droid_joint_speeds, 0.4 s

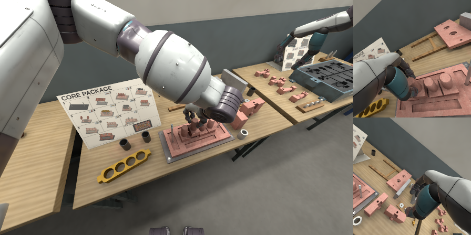R joints 147 78 -110 100 104 -62 -9, 701 -465 381, 0 0 -100, 87 50 0, 46, tips 22 25 153, 30 91 155, 6 92 155. L joints 132 8 -116 121 71 -92 148, 555 -88 156, 0 -1 -100, -82 -57 0, 25, tips 22 -32 153, 30 -78 155, 6 -76 154. Torso joints 447. Base. Head 0 51. Camera 208 0 617, 63 0 -78, 0 -100 0

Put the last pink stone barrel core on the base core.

[0.02, 0.00, 0.01, 0.00, 0.00, -0.02, 0.00, 0.61, 0.000, 0.000, 0.000, 0.000, 0.000, 0.000, 0.000, 0.000, 0.000, -0.03, 0.00, 0.00, 0.00, -0.04, -0.02, -0.01, 0.92, 0.000, 0.000, 0.000, 0.000, 0.000, 0.000, 0.000, 0.000, 0.000, -0.009, 0.000, 0.000, 0.000, 0.00, 0.00]
